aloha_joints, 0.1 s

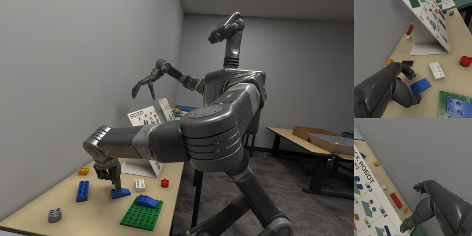R joints 119 80 -96 127 86 -73 36, 393 -296 319, -1 0 -100, 97 23 -1, 96, tips 15 -12 123, 21 106 124, 4 106 125, -13 107 122, -28 104 102. L joints 64 56 -83 94 108 -52 -39, 417 196 43, -23 -8 -97, -38 92 2, 49, tips 14 -14 124, 24 -78 125, 6 -79 125, -10 -40 63, -22 -40 57. Torso joints 305. Base. Camera 290 777 390, -10 -98 -16, -99 8 10
[1.124, 0.976, -1.457, 1.642, 1.884, -0.906, -0.684, 0.51, 0.014, -0.014, 0.124, 0.024, -0.078, 0.125, 0.006, -0.079, 0.125, -0.010, -0.040, 0.063, -0.022, -0.040, 0.057, 2.085, 1.397, -1.682, 2.217, 1.497, -1.280, 0.625, 1.00, 0.015, -0.012, 0.123, 0.021, 0.106, 0.124, 0.004, 0.106, 0.125, -0.013, 0.107, 0.122, -0.028, 0.104, 0.102, 0.305, 0.000, 0.000, 0.000]

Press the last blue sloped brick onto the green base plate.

[1.196, 1.071, -1.593, 1.886, 1.507, -0.664, -0.337, 0.51, 0.015, -0.014, 0.124, 0.024, -0.078, 0.125, 0.006, -0.079, 0.125, -0.010, -0.040, 0.065, -0.022, -0.040, 0.058, 2.086, 1.396, -1.682, 2.216, 1.497, -1.280, 0.625, 1.00, 0.015, -0.012, 0.123, 0.021, 0.106, 0.124, 0.004, 0.106, 0.125, -0.013, 0.107, 0.122, -0.028, 0.104, 0.102, 0.305, 0.000, 0.000, 0.000]
